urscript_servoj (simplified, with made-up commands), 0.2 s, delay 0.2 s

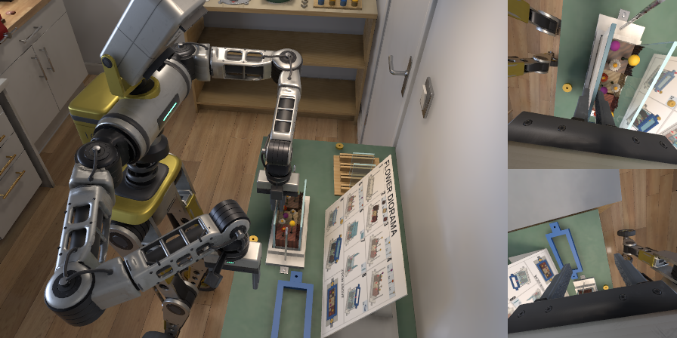R joints 79 70 -73 118 90 -98 129, 378 -299 234, 0 -1 -100, -99 -14 0, 78. L joints 88 18 -105 101 -95 75 2, 389 22 121, 0 0 -100, 99 15 0, 13. Torso joints 468. Base. Camera 581 -750 1065, -23 67 -71, 95 30 -2
right: servoj([1.3849, 1.2156, -1.2806, 2.0517, 1.5639, -1.7072, 2.2576])
right: rq_move(75)
left: servoj([1.5369, 0.3138, -1.8337, 1.7566, -1.6537, 1.3094, 0.0358])
left: rq_move(226)
set_torso([0.468])
set_base([0.000, 0.000, 0.0000])

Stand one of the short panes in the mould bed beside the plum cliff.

left: servoj([1.6303, 0.3512, -1.7568, 1.7937, -1.5522, 1.3977, -0.0295])
